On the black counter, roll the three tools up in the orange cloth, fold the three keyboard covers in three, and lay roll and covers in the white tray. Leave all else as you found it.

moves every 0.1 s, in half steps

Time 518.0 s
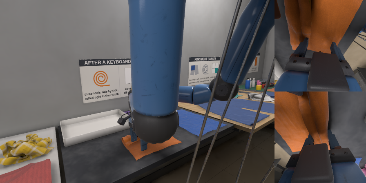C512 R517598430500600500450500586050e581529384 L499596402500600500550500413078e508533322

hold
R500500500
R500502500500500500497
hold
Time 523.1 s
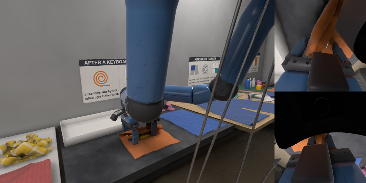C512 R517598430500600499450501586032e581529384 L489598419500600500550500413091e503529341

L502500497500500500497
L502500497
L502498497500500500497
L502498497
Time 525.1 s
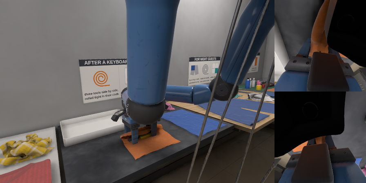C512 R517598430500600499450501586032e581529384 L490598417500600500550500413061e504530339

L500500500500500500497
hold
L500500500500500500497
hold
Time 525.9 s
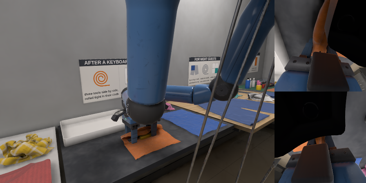C512 R517598430500600499450501586032e581529384 L490598417500600500550500413049e504530339

R500500500503500502500 L500498500502500501500
R500498500505500503500 L500498500505500503500
R500498500510500506500 L500498500510500506500
R499496502516500509500 L500494500514500508500
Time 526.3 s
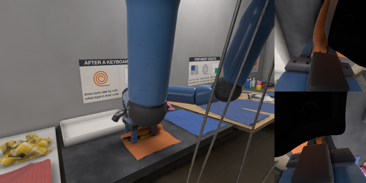C512 R517598431497600505450494586032e583530383 L490598417497600505550506414049e505530336

R500492500519500511500 L500490500517500510500
R500490500521500512500 L501490498521500512500
R500492500521500512500 L501492498521500512500
R500494500521500512500 L500492500521500512500
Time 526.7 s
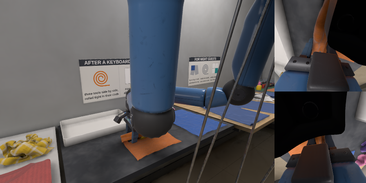C512 R517596430488597520451477584033e590532377 L490596417488597520549523416049e507532327

R499492502521502512500 L500492500521500512500
R499492502521502512500 L500492500521500512500
R500492500522500513500 L500492500521500512500
R500492500522500513500 L500492500521500512500
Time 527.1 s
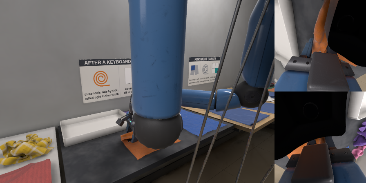C512 R517595431480591536454459579032e597533372 L490594417479591535546541421049e508533318

R500492500521500512500 L501492498521500512500
R500492500521500512500 L500492500521500512500
R500492500521500512500 L500492500521500512500
R500494500520500514500 L500492500521500512500
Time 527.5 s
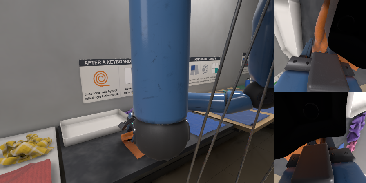C512 R517593431472582549458443571033e604533368 L490592417471582549541557429049e509533310

R499494502520500514500 L501492498521500512500
R499492502521500512500 L500492500522500513500
R500492500522500513500 L498494499522500513500
R500492500522500513500 L499494497521500512500
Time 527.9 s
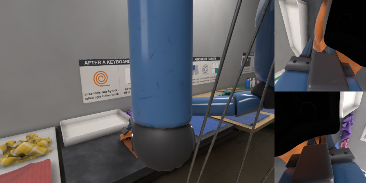C512 R517592431464570562465429560032e609532366 L490591417464570562535572440049e508532303

R501494498521500512500 L501494498521500512500
R500494500521500512500 L501494498521500512500
R500494500521500512500 L501494498521500512500
R502494501521500512500 L500494500521500512500
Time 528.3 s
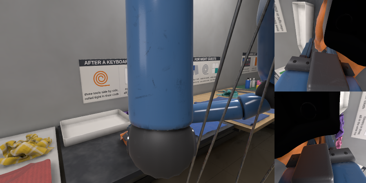C512 R517591431458556572472417548032e613532366 L490589417458555572528583452049e507531299

R500494500521500512500 L501494498521500512500
R500496500521500512500 L501494498521500512500
R500494500521500512500 L501496498521500512500
R500494500521500512500 L501496498521500512500
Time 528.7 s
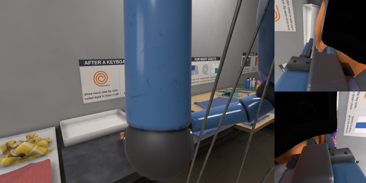C512 R517590431454540579480408534032e614532366 L490589416454539579519592466049e506531298

R500494500522500513500 L501494498521500512500
R500494500522500513500 L500494500521500512500
R501496498519500511500 L500496500519500511500
R501496498516500509500 L501496498517500507500
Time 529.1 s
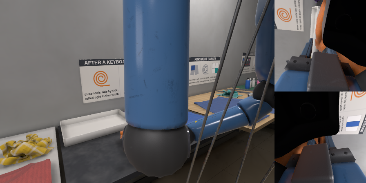C512 R517589431451523584488403520032e612532367 L490588416451523584511597480049e505532300

R500496500512500507500 L501496498513500505500
R498496499506500506500 L501498498507500504500
hold
R500500500502500501500
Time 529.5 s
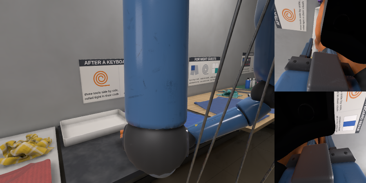C512 R516588431450518585491402516032e610532368 L491587416451518585509598484049e505532301

hold
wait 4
R502498501
hold
hold
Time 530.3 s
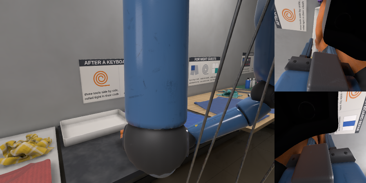C512 R517588431450518585491402515032e610532368 L491587416451518585509598484049e505532301

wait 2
L503498495500500500511
L507496488
L514492476498500499500
L519488467497500498500
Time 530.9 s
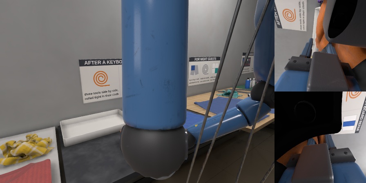C512 R517588431450518585491402515032e610532368 L492586413451519585510598484049e504531298

L520484465491500495500
L514480471486500492500
L507478483481500489500
L503476495476500486500
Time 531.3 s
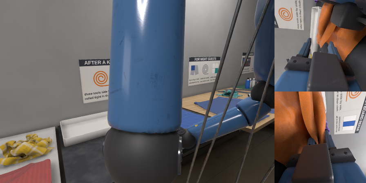C512 R517588431450518585491402515032e610532368 L495582407452531582515595474060e500529291

L499474502472500484500
L497474505471500483500
L497476505471500483500
L499476506469500482530
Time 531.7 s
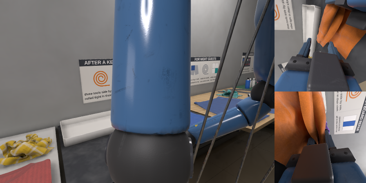C512 R517588431450518585491402515032e610532368 L495577408458553573527585454060e502529288

L498484508468500484500
L498490511469500482500
L500496512469500482500
L501500514469500482500
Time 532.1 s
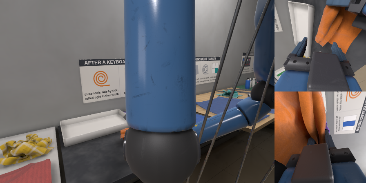C512 R517588431450518585491402515032e610532368 L495574410466575558538567436090e507531296

L499504513469500482500
L499504513469500482500
L499502513471500483500
L499500513471500483500
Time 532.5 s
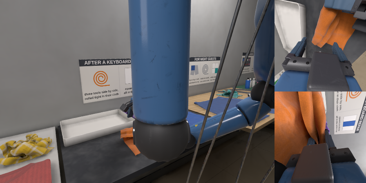C512 R517588431450518585491402515032e610532368 L495575413478590538545544423090e508533311

L499502513469500482500
L501502514469500482500
L509502517471500483500
L518504520471500483500
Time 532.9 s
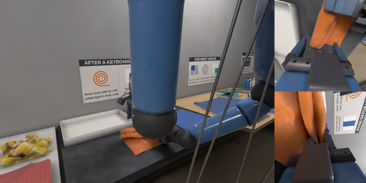C512 R517588431450518585491402515032e610532368 L495575416491598516549519415090e507532328

L531508523471500486500
L540510526473500487500
L540510526476500486500
L535508523480500486500
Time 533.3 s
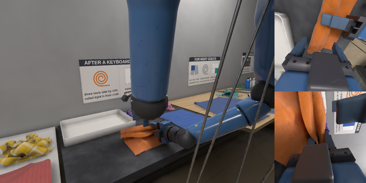C512 R517588431451518585491402515032e610532368 L503578422502600495550495414090e507528345

L528506516486500492500
L517502510491500495500
L508500502
hold
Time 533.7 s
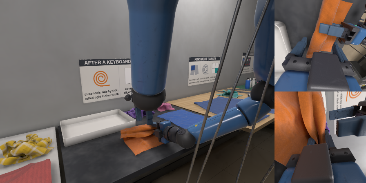C512 R517588431450518585491402515032e610532368 L507578424507599488550486414090e507525352

hold
hold
L500506500
L500514500500500500497
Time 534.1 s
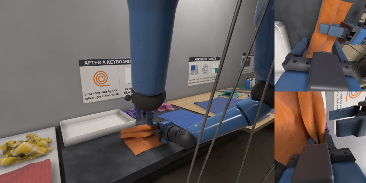C512 R517588431450518585491402515032e610532368 L507579424507599488550486414090e507525351

L500520500
L500524500
L501526498500500500497
L501526498
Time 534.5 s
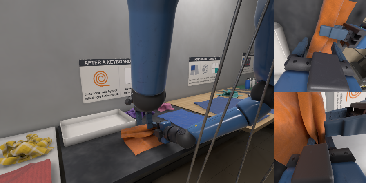C512 R517588431450518585491402515032e610532368 L507584424507599488550486414084e507525351

L500522500500500500497
L500516500
L500508500500500500497
L500504500
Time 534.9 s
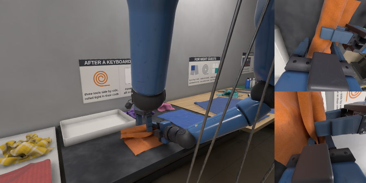C512 R517588431450518585491402515032e610532368 L508588424507599487550485414078e507525352

L500502500500500500497
L501504498
L500504500500500500497
hold
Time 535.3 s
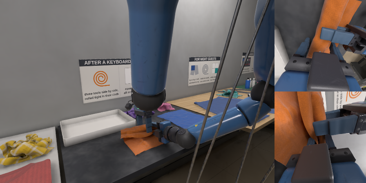C512 R517588431450518585491402515032e610532368 L508589424507599487550485414072e507525352

L500504500500500500497
L501506498
L501508498500500500497
L501510498
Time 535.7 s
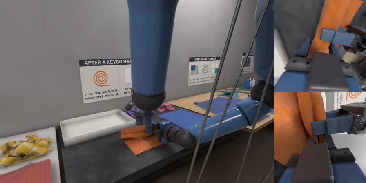C512 R517588431450518585491402515032e610532368 L508590424507599487550485414066e507525352

L500510500502500501497
L500510500
L501510498500500500497
L501510498
